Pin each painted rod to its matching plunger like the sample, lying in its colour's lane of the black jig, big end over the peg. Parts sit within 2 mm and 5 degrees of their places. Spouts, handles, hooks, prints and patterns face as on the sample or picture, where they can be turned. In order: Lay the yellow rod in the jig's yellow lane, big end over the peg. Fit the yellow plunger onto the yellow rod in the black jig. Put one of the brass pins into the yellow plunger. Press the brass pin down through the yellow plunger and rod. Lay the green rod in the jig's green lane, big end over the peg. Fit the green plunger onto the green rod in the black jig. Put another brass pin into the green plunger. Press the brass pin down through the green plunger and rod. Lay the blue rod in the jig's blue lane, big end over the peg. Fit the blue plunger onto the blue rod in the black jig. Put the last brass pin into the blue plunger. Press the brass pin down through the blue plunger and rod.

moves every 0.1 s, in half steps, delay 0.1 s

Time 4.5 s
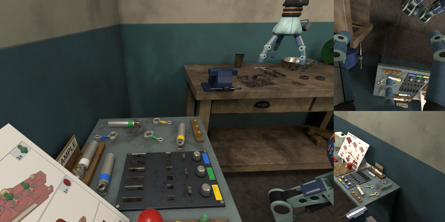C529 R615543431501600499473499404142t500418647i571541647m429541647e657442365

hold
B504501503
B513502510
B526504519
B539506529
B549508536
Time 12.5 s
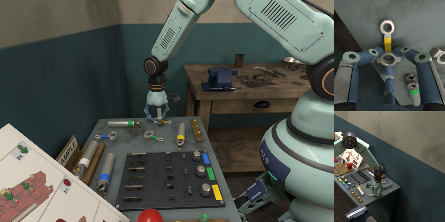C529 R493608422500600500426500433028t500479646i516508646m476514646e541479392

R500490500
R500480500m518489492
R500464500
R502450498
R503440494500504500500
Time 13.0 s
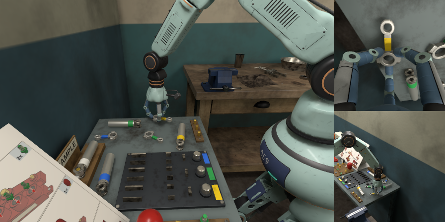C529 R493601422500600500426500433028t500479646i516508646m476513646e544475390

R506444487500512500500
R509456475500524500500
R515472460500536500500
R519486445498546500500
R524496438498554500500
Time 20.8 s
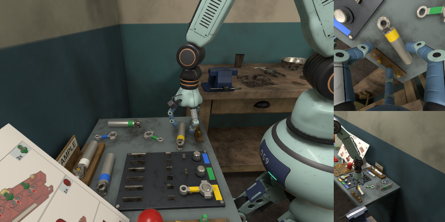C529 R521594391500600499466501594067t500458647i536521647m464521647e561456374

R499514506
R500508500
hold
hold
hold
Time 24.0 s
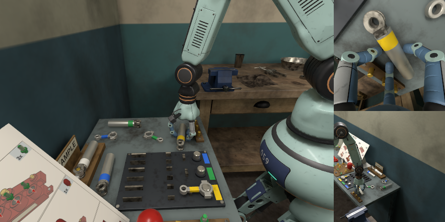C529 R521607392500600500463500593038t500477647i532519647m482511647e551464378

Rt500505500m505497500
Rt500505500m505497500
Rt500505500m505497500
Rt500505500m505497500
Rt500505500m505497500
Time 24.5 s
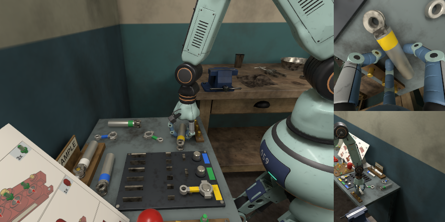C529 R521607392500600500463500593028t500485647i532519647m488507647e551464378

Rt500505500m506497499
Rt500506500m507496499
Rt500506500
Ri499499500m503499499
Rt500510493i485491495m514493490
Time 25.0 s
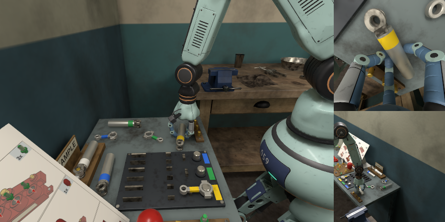C529 R521607392500600500463500593020t500492648i533519647m493504648e551464378

Rt500519486i472484488m525486479
Rt500520486i471483487m526485478
Rt500518489i474485489m524486481
hold
hold
Rt500517489
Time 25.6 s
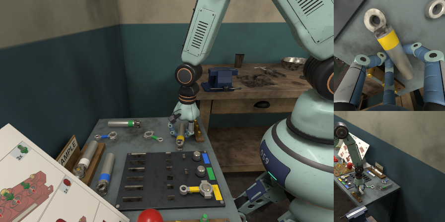C529 R521607392500600500463500593016t500494646i531518646m495503646e551464378

hold
hold
R500496500
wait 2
R500488500
R502476500
R502458500
R500438498t500519488i473485488m525486480
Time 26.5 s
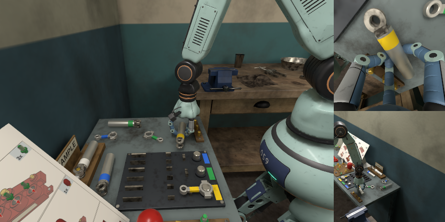C529 R521603392500600500463500593015t500494645i531518646m495503646e555461376

R495434491500494500500t500521486i470483485m528484476
R491442481500484500500t500523484i467481483m530483473
R481460464500470502500t500524483i465480481m531482471
R473478451500458502500
R469490440500448500500
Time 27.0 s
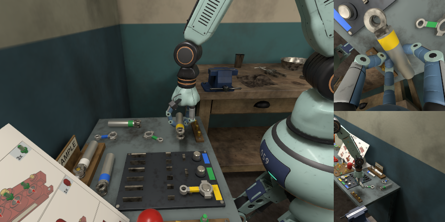C529 R517590385500600500444500583015t500494645i530518646m495502646e563454370

R467496434498444500500i466480481
R464498432498442500500
R464498430498442502500
R464498430498442502500
R466498430498440502500
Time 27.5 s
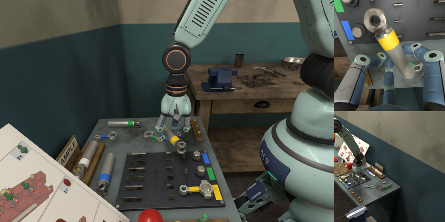C529 R508590367500600499409500541015t500494645i530517646m495502646e558457363

R466498432498442502500
R464500432498442502500
R464500432498442502500
R466498432498442502500
R466498432498442502500
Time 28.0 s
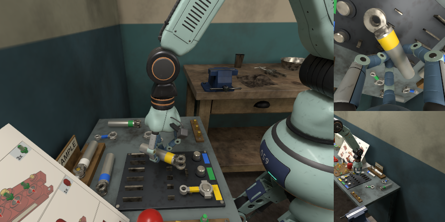C529 R498591348499600498401499486015t500494645i530517646m495502646e553460355

R467498434500444502500
R470506442500450502500
R477514453498462502500
R486522470498474502500
R492528485498486502500
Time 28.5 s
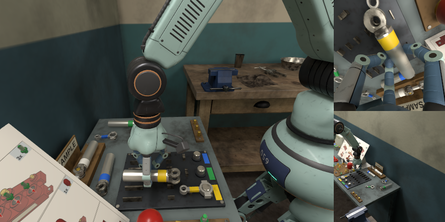C529 R491594334499600498415498448015t500494645i530517646m495502646e548466349

R497524494
R500514498
R500504500
hold
hold
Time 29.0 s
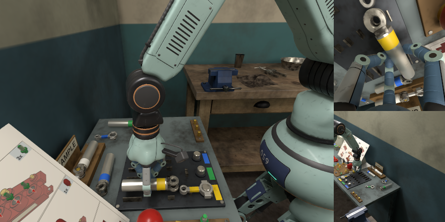C529 R490599333498600498416497446015t500494645i530517646m495502646e545468348

hold
R502498500
R502502500498500500500
R502506500
R502510500496498501500
R502512500
R502514502
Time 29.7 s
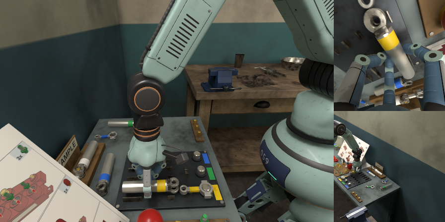C529 R491601333498600496416496445015t500494645i530517646m495502646e544470348

R502514500
R504514499
R506508501
R510502501
R514496500
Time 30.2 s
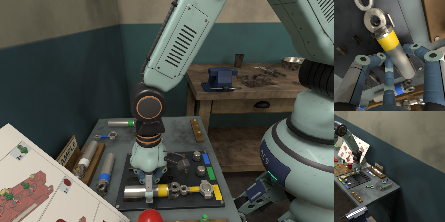C529 R492605333498600496416496445015t500494645i530518646m495502646e542471348

R516496500
R518496501
R520498501
R516496500
R510496501
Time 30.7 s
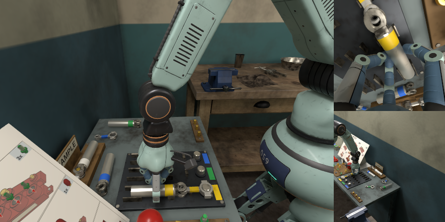C529 R497605333498600496416496445015t500494645i530518646m495502646e544469348

R504496499
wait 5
R500498500
hold
hold
R502498500
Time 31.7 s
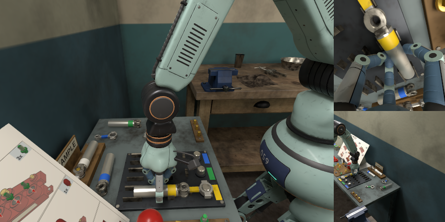C529 R497605333498600496416496445015t500494645i530518646m495503646e544469348

hold
R500500500t500519488i473484488m525486480
Rt500507496i490494497m509495494
Rt500499500i501500500m499500500
Rt500497500i502501500m497501500
Rt500495500i504502500m496502500
Rt500478500i514508500m480512500
Rt500468500i521512500m471518500
Ri514508500m476515500
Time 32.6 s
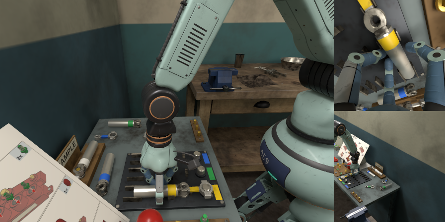C529 R497605333498600496416496445052t500473646i544525647m478512647e544469348

Rt500484500i504502500m487508500
Rt500492501i495497500
Rt500494501i492496500
Ri491495500
Ri491495500
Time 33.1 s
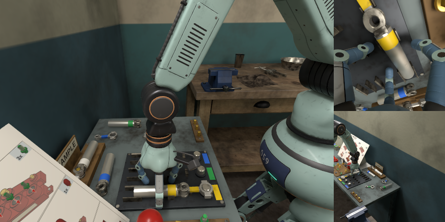C529 R497605333498600496416496445071t500459646i543525647m465520647e544469348

Ri492495500
hold
Rt500497501
hold
hold
R502492502500500500500
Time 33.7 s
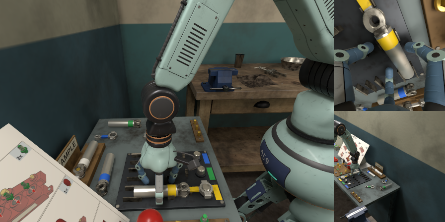C529 R497605333498600496416496445065t500459647i535520647m465520647e544469348

R503478504
R503458506t500498500
R505446509
R515446524502502500500t500502500
R526456543502504500500t500506500i494497500m506497500
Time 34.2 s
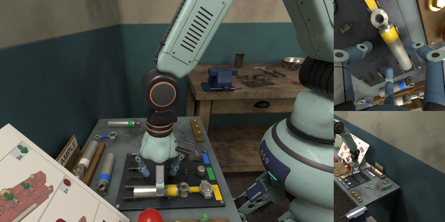C529 R499595335498600496416496446067t500456647i535520647m465520647e552462350

R539472565502506498500t500512500i489494500m511494500
R550490582502506498500t500513500i489494500m511494500
R555500591502506498500t500513500i489493500m511494500
R558502595502506498500t500512500i495497500m505497500
R560502595504508499500t500506500i495497500m505497500
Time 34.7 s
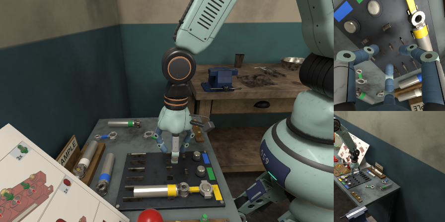C529 R511591355499600497413497450037t500473647i523513647m478513647e561455360

R560502595504508499500t500503498i495497498m504497498
R558502595504506497500t500508496i488493495m512493495
R558502595504506497500t500501500i499500500m501500500
R555506589504506497500
R550510584504506499500t500497502i505503502
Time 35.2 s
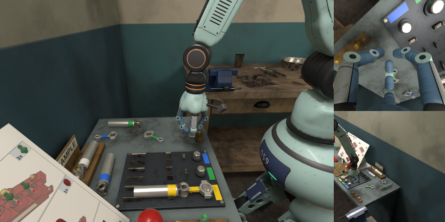C529 R527591381499600498410499456020t500480645i515509645m485509645e567452369

R539514565504506499500
R526518545
R513520522
R505516507
R500508502
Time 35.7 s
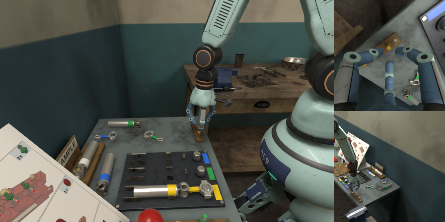C529 R535595393499600500409499459027t500479647i519511646m482511647e566453375

hold
hold
R500504500
R500510500
R500518500
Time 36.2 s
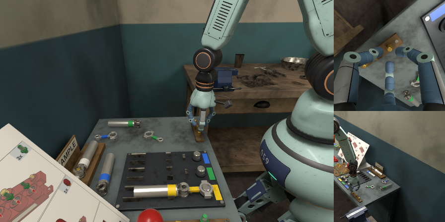C529 R535597393499600500409500459027t500479647i519511646m482511647e565454376

R500524500
R500526500
R500524500
R500518500500500498500
R500510500
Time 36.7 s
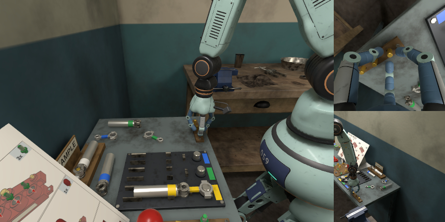C529 R535603393500600500409500459027t500479647i519511646m482511647e559458378

hold
R500502500
Rt500505500i496498500m504497500
hold
Rt500505500i496498500m504497500
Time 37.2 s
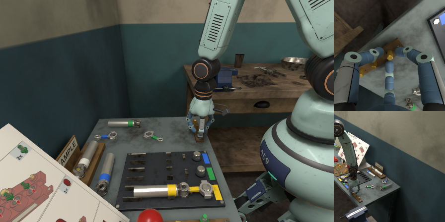C529 R535604394500600500409500459021t500482647i516510647m484509647e558459378

Rt500505500i496497500m505497500
Rt500505500i496497500
Rt500505500i496497500m505497500
Rt500505500i496498500m505497500
Rt500501500i495498500m501500500
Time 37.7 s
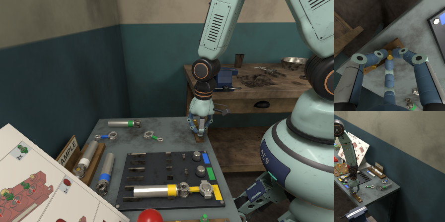C529 R535604394500600500409500459009t500488647i512507647m489506647e558458378

Rt500504497i494497496m506497496
Rt500512493i486492490m515491489
Rt500514492i483490488m518490488
Ri484491490
hold
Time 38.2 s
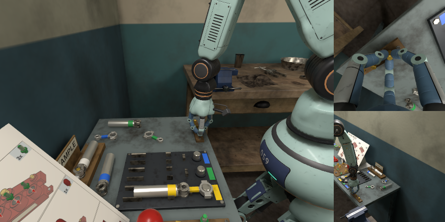C529 R535604394500600500409500459006t500490646i510506646m490505646e558459378

hold
R500492500
R500480500
R500466498
R499454494
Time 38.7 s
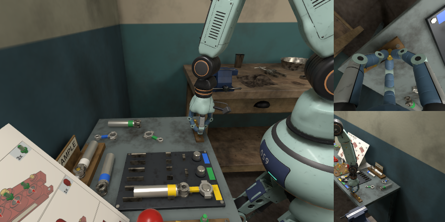C529 R535600393500600500409500459006t500490646i510506646m490505646e562456377

R493452481
R487456463
R480470440
R473484419
R469494405498500500500t500513493i484490489m517490489
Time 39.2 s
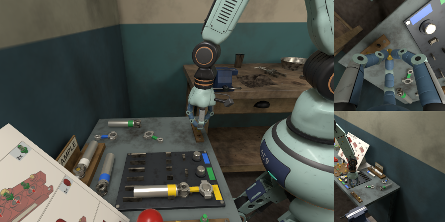C529 R531590381501600501409501459006t500490646i510506646m490505646e570451368

R466498400t500515491i481488487m520489487
R468498397t500517490i479487485m522487485
R467500396t500518490i478487484m522487484
R468500397
R466500398
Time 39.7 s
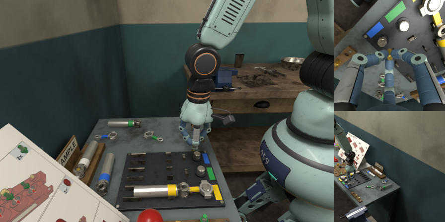C529 R522590353500600501409501459005t500490646i510506646m491505646e566452357

R468502401
R471504407
R475508425
R482512446
R490512469
